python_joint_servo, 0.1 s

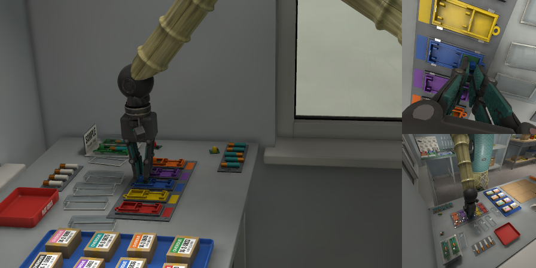R joints 125 16 2 86 -18 -40 81, 835 -373 40, 0 0 -100, 98 18 0, 12. Torso joints 510. Base. Camera 188 883 655, 34 -87 -35, -94 -35 -4
arm.servo_j([2.186, 0.286, 0.035, 1.492, -0.306, -0.699, 1.416])
arm.gripper.move(0.012)
torso.move(0.510)
base.move(0.000, 0.000, 0.000)

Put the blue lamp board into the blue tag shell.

arm.servo_j([2.180, 0.286, 0.035, 1.490, -0.305, -0.694, 1.414])
arm.gripper.move(0.000)
